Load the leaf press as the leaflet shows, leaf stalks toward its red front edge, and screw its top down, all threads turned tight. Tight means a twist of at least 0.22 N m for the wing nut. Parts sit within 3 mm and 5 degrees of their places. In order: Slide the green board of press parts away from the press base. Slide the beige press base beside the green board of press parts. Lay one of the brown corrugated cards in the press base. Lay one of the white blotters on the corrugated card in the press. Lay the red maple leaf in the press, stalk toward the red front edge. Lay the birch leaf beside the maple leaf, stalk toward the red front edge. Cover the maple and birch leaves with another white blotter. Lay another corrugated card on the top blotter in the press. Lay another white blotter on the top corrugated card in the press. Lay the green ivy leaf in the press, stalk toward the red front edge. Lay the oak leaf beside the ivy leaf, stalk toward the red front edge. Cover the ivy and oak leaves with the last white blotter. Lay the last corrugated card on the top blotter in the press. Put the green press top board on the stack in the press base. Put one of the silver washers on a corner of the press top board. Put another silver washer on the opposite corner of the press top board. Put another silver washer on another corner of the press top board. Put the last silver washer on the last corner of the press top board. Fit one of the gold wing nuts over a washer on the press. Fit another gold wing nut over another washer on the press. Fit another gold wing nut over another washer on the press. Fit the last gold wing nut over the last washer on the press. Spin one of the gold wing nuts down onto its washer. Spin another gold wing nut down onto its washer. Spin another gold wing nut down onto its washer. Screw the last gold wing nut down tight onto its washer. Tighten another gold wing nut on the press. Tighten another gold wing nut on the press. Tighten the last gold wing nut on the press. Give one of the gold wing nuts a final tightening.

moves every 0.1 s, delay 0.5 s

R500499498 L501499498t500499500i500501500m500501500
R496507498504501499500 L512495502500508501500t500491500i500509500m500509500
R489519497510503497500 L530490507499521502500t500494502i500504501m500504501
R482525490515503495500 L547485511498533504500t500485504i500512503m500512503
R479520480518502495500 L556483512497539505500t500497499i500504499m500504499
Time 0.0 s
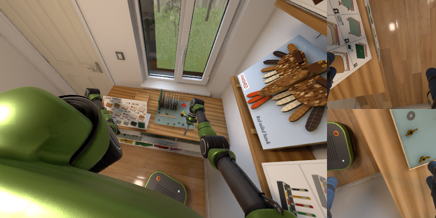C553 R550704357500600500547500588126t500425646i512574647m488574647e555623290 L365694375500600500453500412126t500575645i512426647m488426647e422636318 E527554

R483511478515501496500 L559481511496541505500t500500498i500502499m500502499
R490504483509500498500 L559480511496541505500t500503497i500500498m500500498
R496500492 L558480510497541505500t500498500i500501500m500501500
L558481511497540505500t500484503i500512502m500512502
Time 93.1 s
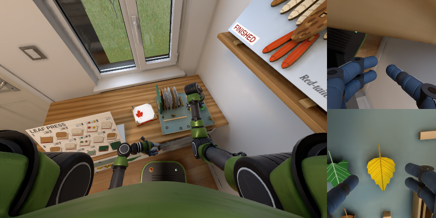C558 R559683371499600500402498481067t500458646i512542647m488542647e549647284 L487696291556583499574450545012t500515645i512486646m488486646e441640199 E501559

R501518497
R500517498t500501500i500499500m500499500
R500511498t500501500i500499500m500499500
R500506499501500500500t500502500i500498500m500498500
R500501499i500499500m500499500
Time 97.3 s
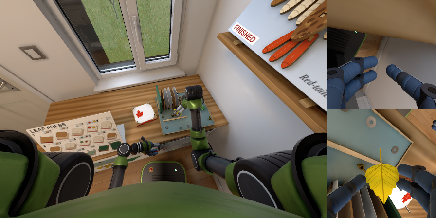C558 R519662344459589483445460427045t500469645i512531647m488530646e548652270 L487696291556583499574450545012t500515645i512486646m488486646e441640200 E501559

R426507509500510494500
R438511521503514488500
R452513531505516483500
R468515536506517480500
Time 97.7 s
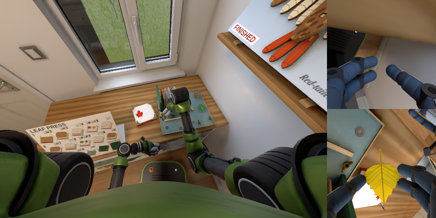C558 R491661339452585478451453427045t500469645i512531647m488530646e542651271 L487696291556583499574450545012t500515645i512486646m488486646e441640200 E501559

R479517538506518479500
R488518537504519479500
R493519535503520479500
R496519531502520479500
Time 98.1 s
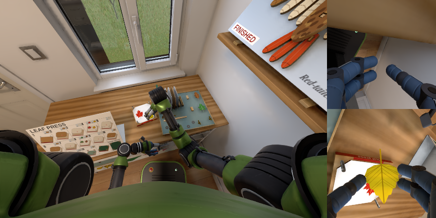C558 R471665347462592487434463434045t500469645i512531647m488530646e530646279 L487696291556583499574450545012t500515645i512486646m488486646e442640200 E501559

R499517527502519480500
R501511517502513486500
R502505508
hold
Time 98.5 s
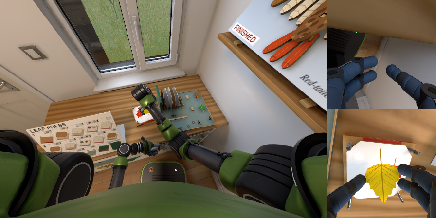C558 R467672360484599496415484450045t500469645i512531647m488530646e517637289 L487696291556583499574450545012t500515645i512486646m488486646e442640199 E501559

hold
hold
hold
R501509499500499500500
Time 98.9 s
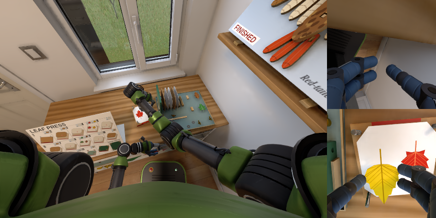C558 R468676365499600499407499463045t500469645i512531647m488530646e510629295 L487696291556583499574450545012t500515645i512486646m488486646e442640199 E501559

R502519499500497500500
R502526499
R502525499
R501520500
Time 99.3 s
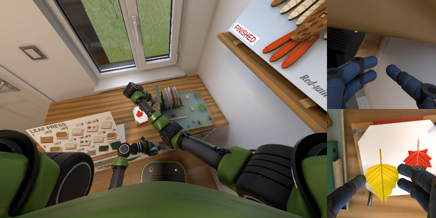C558 R468676366499600499407499463045t500469645i512531647m488530646e509629296 L487696291556583499574450545012t500515645i512486646m488486646e442640199 E501559

R501515499
hold
R501503499
hold
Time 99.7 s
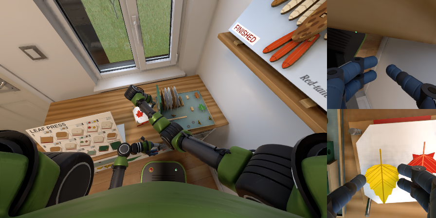C558 R468684366499600499408499460045t500469645i512531647m488530646e510629295 L487696291556583499574450545012t500515645i512486646m488486646e442640199 E501559

hold
hold
hold
hold
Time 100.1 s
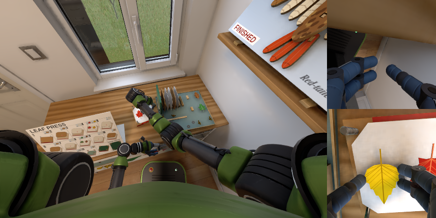C558 R468687366499600499408499460045t500469645i512531647m488530646e510630295 L487696291556583499574450545012t500515645i512486646m488486646e442640199 E501559

hold
Rt500501500i500499500
Rt500501500i500499500m500499500
Rt500498500i500502500m500502500
Rt500497500i500503500m500503500
Rt500496500i500505500m500505500
Rt500496500i500503500
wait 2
R501497499
R501494499
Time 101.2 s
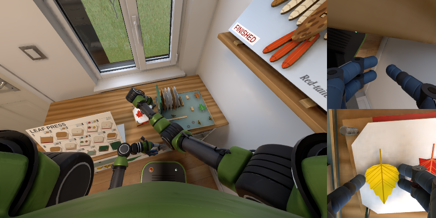C558 R468687366499600499408499460048t500467645i512533647m488532646e510630295 L487696291556583499574450545012t500515645i512486646m488486646e442640199 E501559

R501484499
R501470499
R501467499
R501476499
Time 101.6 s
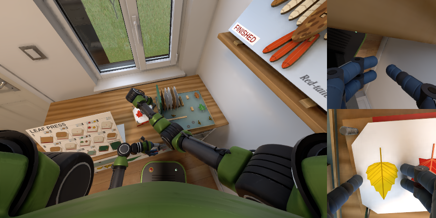C558 R468687366499600499408499460054t500464645i512535647m488535646e510630295 L487696291556583499574450545012t500515645i512486646m488486646e442640199 E501559

hold
hold
hold
hold
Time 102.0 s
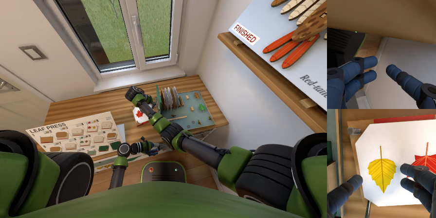C558 R468679366499600500408499460054t500464645i512535647m488535646e510630295 L487696291556583499574450545012t500515645i512486646m488486646e442640199 E501559

R500474508504493497500
R501450516508486494500
R507429522510483493500
R518427521509485493500 L502496501
R533432521507489494500 L507481513502502502500
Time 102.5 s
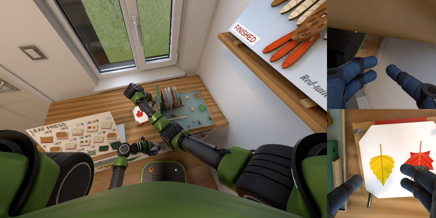C558 R468677366499600499408499460054t500464645i512535647m488535646e510629295 L487696291556583499574450545012t500515645i512486646m488486646e442640199 E501559

R547440520504492495500 L512462527503504503500
R560454518 L516451541505505505500
R570468516 L517448549505505506500
R577483512499501500500 L518451553506505507500
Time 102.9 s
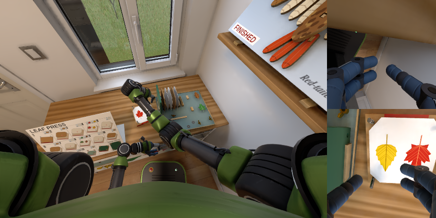C558 R470658372505599509416509447054t500464645i512535647m488535646e509628296 L487696291556583499574450545012t500515645i512486646m488486646e442640199 E501559

R581493509498503501500 L518453555506505507500
R582500506497505502500 L518455557506504508500
R582505503496507503500 L518456558505504508500
R581509500496508503500 L518457559503504510500
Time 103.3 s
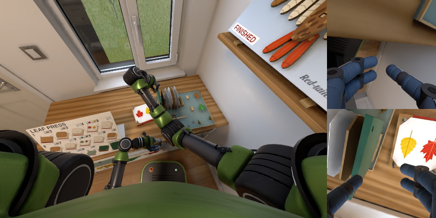C558 R485642378508599513420514441054t500464645i512535647m488535646e514629300 L491685300553585500578451540012t500515645i512486646m488486646e437645210 E501559

R581513498496508504500 L518458559501505511500
R579519495497508504500 L520458559500505513500
R578525493497508504500 L522459559499505514500
R575530491497508504500 L525461560499504516500
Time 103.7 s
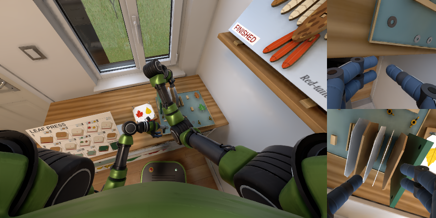C558 R511640381507599510418511444054t500464645i512535647m488535646e527634301 L496669319546589503584456532012t500515645i512486646m488486646e439653234 E501559

R574533489498508504500 L527463560499504517500
R572535487499508504500 L528470562500503517500
R571536486499508504500 L529478564500503517500
R571537484500508504500 L530490565499502517500
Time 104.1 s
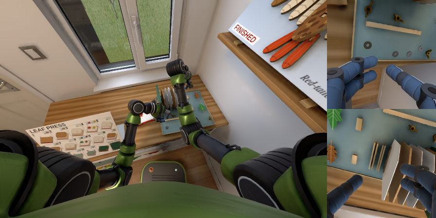C558 R540646379502600505412504452054t500464645i512535647m488535646e540638298 L503654341532595501591469526012t500515645i512486646m488486646e447653266 E501559

R566535485500507504500 L532500565499503517500
R547525488500505503500 L532514563500502517500
R524512493 L530523557501502515500
R507503497 L520522538501502510500
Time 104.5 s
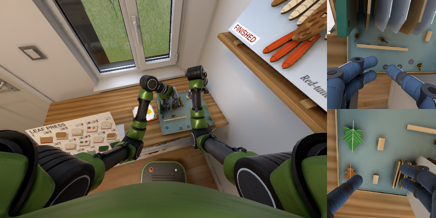C558 R562656376498600502409499459054t500464645i512535647m488535646e551643291 L511645359515599499596485523012t500515645i512486646m488486646e460641293 E501559

hold
L501505505
hold
hold
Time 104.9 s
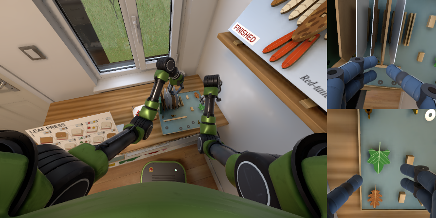C558 R581667372493600502406494466054t500464645i512535647m488535646e558646286 L521646381495600497598506520012t500515645i512486646m488486646e473624311 E501559

hold
hold
hold
R497499500 L497500499
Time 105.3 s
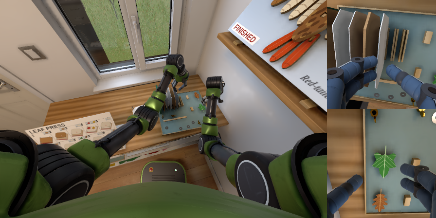C558 R582667371493600502406494467054t500464645i512535647m488535646e558646286 L525650388488599497597512519012t500515645i512486646m488486646e476620313 E501559

hold
hold
hold
hold
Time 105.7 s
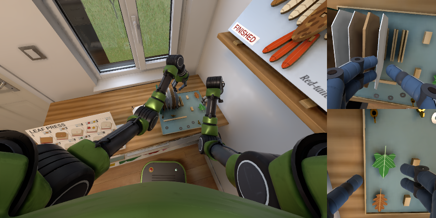C558 R582667371493600502406494467054t500464645i512535647m488535646e558646286 L525650389489599498598512519012t500515645i512486646m488486646e476620313 E501559

L497500498501499498500
L495502497501499497500
L495507497501499496500
L496511498
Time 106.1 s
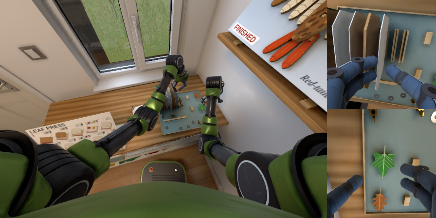C558 R582667372493600502406494467054t500464645i512535647m488535646e558646286 L524650389489599498598512519012t500515645i512486646m488486646e475620313 E501559

L497515499
L498515499
L499511499
hold
hold
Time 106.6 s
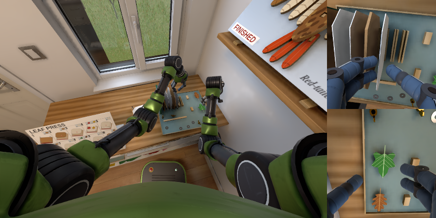C558 R582667372493600502406494467054t500464645i512535647m488535646e558646286 L524652388492600499598508520012t500515645i512486646m488486646e474623312 E501559

Li500499501m500499501
hold
hold
Lt500496500i500504500m500504500
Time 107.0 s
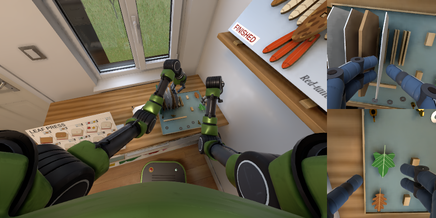C558 R582667372493600502406494467054t500464645i512535647m488535646e558646286 L523656388492600499598508520012t500515645i512486646m488486646e473624311 E501559

Lm500505500
Lt500496500i500505500m500505500
Lt500496500i500505500m500505500
Lt500496500i500505500m500505500
Lt500496500i500505500m500505500
Lt500500501i500501500m500501500
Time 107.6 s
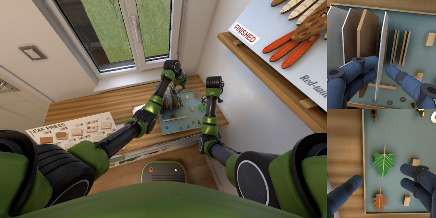C558 R582668372493600502406494467054t500464645i512535647m488535646e558646286 L523657388492600499598508520005t500512645i512490646m488490647e473624311 E501559

Lt500497498i500502498m500503498
Lt500492496i500505497m500506497
Lt500489494i500507496m500508496
L499494499t500491496
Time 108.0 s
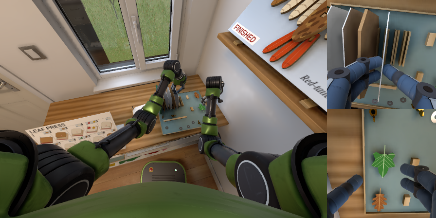C558 R582667372493600502406494467054t500464645i512535647m488535646e558646286 L523657388492600499598508520000t500510646i512494647m488494647e473624311 E501559

L499483499t500491496i500507497
L500472499501500498500
L501464499501500494500
L502457499505501491500
L503451499510503491500
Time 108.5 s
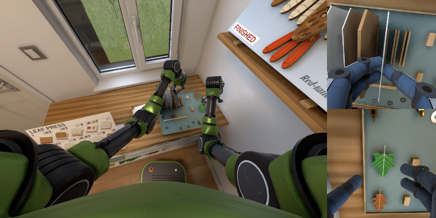C558 R582667372493600502406494467054t500464645i512535647m488535646e558646286 L523656388492600498598508520000t500508644i512494646m488494646e473624311 E501559

L503443497516505496500
L501435494523507503500
L497432491527508509500
L491433488529509513500
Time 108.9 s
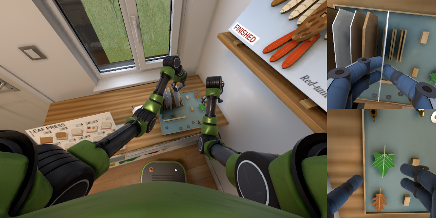C558 R582667372493600502406494467054t500464645i512535647m488535646e558646286 L524644388499600502598501520000t500508644i512494646m488494646e473623312 E501559

L482442485529510515500
L472454483528510517500
L461470481526510519500
L452485479524510522500
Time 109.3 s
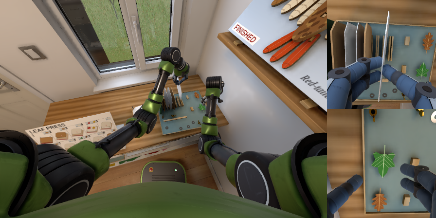C558 R582667371493600502406494467054t500464645i512535647m488535646e558646286 L525626388499597523599498513000t500508644i512494646m488494646e475623311 E501559

L445500477522511524500
L440512475521513524500
L437523474519514524500
L436534473516515522500
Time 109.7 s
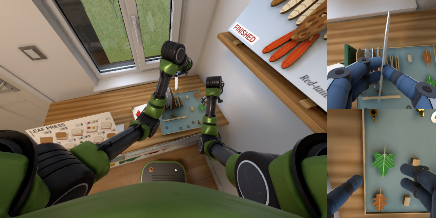C558 R582668372493600502406494467054t500464645i512535647m488535646e558646286 L517609384487583555599513503000t500508644i512494646m488494646e477627306 E501559

L439543473514515521500
L443548471511515520500
L450551469509513521500
L458553465507511525500
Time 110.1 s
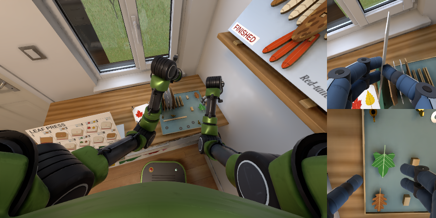C558 R582667372493600502406494467054t500464645i512535647m488535646e558646286 L498610377478561576592539495000t500508644i512494646m488494646e468640292 E501559

R500499499 L468554464505508529500
L476552464502506532500
L482550466498504533500
L486548468495503534500
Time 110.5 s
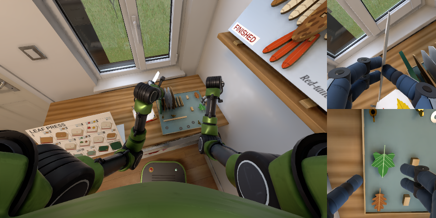C558 R582667372493600502406494467054t500464645i512535647m488535646e558646286 L477627367480542588577563487000t500508644i512494646m488494646e451652268 E501559

L489549469493503533500
L491552469490503533500
L493544473491502526500
L495528483493501516500
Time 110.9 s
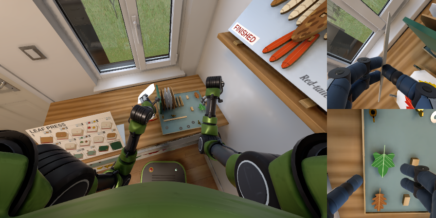C558 R582667372493600502406494467054t500464645i512535647m488535646e558646287 L469645356473532591548586484000t500508644i512494646m488494646e439654244 E501559

hold
L499503498499500502500
L500500499
L500499499500500500500
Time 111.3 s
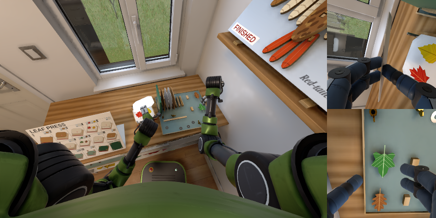C558 R582667372493600502406494467054t500464645i512535647m488535646e558646287 L466659347466530589517595475000t500508644i512494646m488494646e432653236 E501559

hold
L499500500501500500500
L499503501
L499510501502500501500
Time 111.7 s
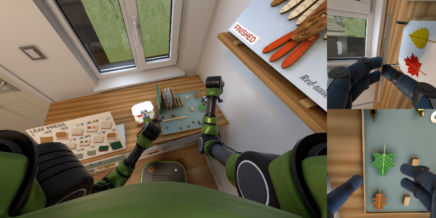C558 R582667372493600502406494467054t500464645i512535647m488535646e558646287 L465662346465530589511595472000t500508644i512494646m488494646e431653236 E501559

L499517501503500501500
L499522501503500501500
L499524500503500501500
L499524500503500501500
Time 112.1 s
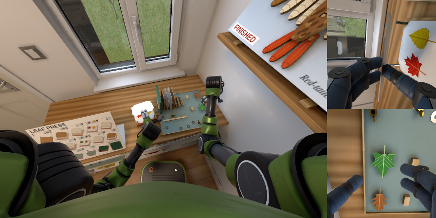C558 R582667372493600502406494467054t500464645i512535647m488535646e558646287 L465662346465529589511596473000t500508644i512494646m488494646e431653236 E501559

L499524500503500501500
L500520499
L500516498
L500513498
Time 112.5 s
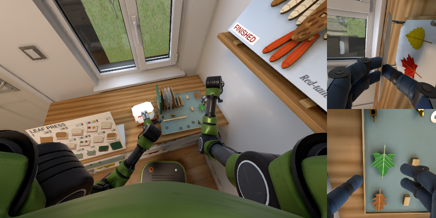C558 R582667372493600502406494467054t500464645i512535647m488535646e558646287 L465670347464526590510597476000t500508644i512494646m488494646e430652235 E501559

L500511498499500500500
L500508498
hold
hold
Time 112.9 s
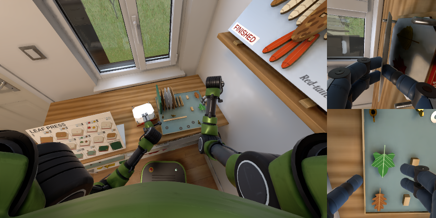C558 R582667372493600502406494467054t500464645i512535647m488535646e558646287 L465676347464524590509597478000t500508644i512494646m488494646e429652233 E501559

hold
hold
Lm500508496
hold
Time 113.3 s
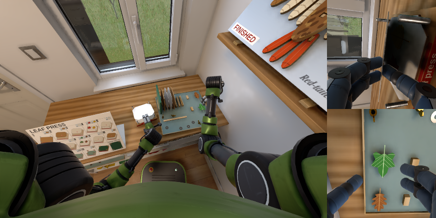C558 R582667372493600502406494467054t500464645i512535647m488535646e558646287 L465679346464524590509597477000t500508644i512494646m488494646e429652233 E501559

L501499499
hold
hold
L500499500
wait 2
